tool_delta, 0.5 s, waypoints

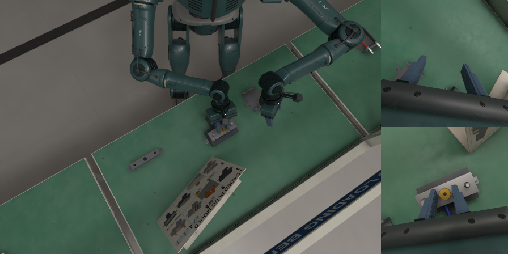R 145 1048 315, 16 90 -41, -93 0 -36, 29. L 334 961 344, 32 93 -19, -46 -2 -89, 70. Base. Camera 1117, 1 96 29, 100 -1 0

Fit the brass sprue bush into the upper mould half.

R508502481500500500505 L500500499 B500500500
